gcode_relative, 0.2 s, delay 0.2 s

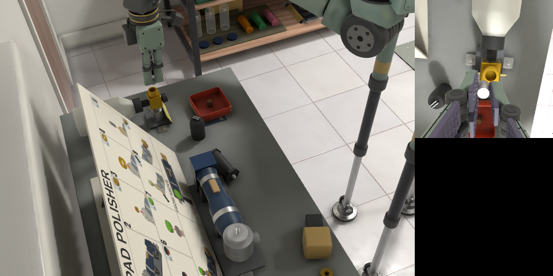R 744 20 155, 5 4 -100, 29 -96 -2, 12. Camera 668 914 884, -3 -68 -74, -99 12 -7

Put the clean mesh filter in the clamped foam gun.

G91 G1 X-0.5 Y-0.6 Z-1.4 A0.0 B0.7 C-0.3 S7.8
